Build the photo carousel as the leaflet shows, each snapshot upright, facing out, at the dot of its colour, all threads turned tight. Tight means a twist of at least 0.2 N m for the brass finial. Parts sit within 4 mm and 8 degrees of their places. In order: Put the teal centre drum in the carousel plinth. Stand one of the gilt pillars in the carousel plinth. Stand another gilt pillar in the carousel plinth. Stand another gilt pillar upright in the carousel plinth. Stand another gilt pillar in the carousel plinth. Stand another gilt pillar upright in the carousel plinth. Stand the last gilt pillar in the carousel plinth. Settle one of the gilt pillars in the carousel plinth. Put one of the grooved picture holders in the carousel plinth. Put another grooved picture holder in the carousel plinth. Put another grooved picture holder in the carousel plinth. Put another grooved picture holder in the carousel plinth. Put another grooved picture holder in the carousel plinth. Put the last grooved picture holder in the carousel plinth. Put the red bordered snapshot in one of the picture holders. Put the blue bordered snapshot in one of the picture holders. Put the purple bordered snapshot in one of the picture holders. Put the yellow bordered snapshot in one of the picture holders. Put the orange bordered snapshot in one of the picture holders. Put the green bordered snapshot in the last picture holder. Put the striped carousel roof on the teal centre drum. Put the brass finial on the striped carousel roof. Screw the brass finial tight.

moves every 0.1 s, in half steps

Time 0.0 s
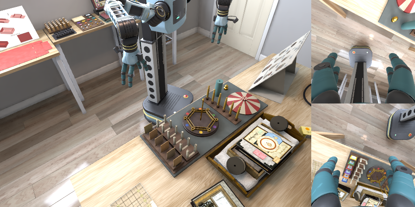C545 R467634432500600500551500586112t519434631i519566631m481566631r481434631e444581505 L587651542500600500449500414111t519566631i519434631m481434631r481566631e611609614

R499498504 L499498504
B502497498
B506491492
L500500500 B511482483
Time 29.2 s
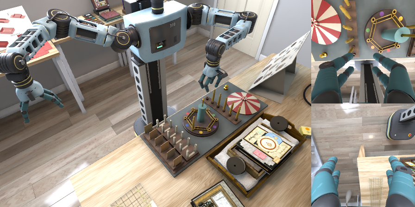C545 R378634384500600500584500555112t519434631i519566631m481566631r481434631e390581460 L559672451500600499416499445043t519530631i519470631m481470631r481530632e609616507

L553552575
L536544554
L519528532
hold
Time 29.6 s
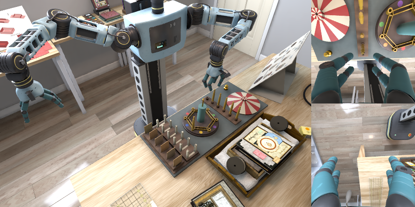C545 R378634384500600500584500555112t519434631i519566631m481566631r481434631e390581459 L565679460500600500416500445043t519530631i519470631m481470631r481530632e613619519

hold
L501500502
Le500492498
hold
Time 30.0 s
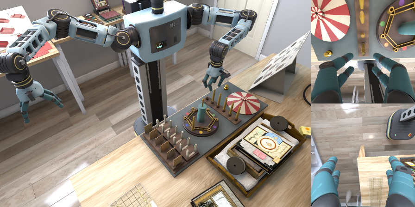C545 R378634384500600500584500555112t519434631i519566631m481566631r481434631e390581459 L565680460500600500416500445043t519530631i519470631m481470631r481530632e613619520

hold
hold
L500512502t500495500i500505500m500506500r500494500
L500526502
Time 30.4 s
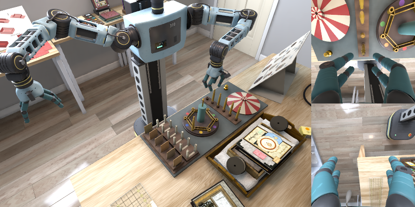C545 R378634384500600500584500555112t519434631i519566631m481566631r481434631e390581459 L565681460500600500416500445040t519528631i519472631m481472631r481528632e613618519

L500538502t500495500i500505500
L501542502t500495500i500506500m500506500r500494500
L501540502t500495500i500506500m500506500r500494500
L501534502t500495500i500506500m500506500r500494500
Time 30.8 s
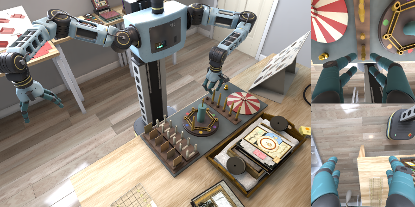C545 R378634384500600500584500555112t519434631i519566631m481566631r481434631e390581459 L565687460500600500416500445029t519523631i519478631m481478631r481522632e613621519

L500522502t500495500i500506500m500506500r500494500
Lt500495500i500506500m500506500r500494500
Lt500495500i500506500m500506500r500494500
Lt500495500i500506500m500506500r500494500
